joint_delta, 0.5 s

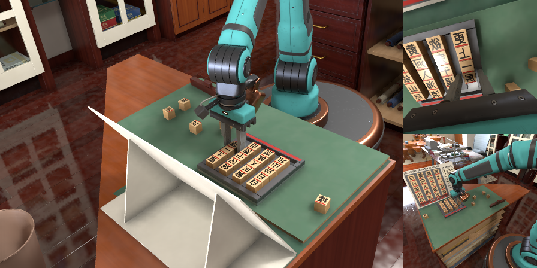R joints -35 7 113 0 59 -159, 568 355 756, 0 0 -100, 25 -97 0, 36. Camera 1037 1113 1430, -36 -73 -58, -86 51 -9

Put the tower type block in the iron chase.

R458509453499538524500
